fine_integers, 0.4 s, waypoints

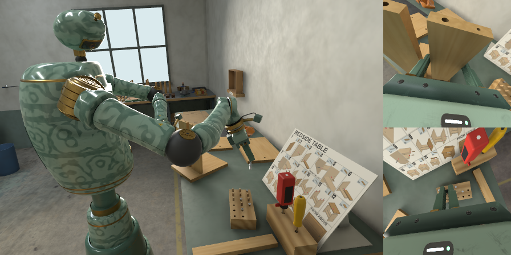R 553 -289 1067, 37 -20 -91, -47 -88 0, 8. L 461 69 1018, 81 22 -54, 26 -96 -1, 76. Base. Camera 116 -896 1443, 31 89 -32, 93 -35 -7
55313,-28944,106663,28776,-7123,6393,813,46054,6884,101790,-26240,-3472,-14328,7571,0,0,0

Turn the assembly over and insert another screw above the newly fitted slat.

55542,-28942,106566,28786,-7123,6360,0,46015,6996,101426,-26507,-3536,-13974,6540,13,7,-4
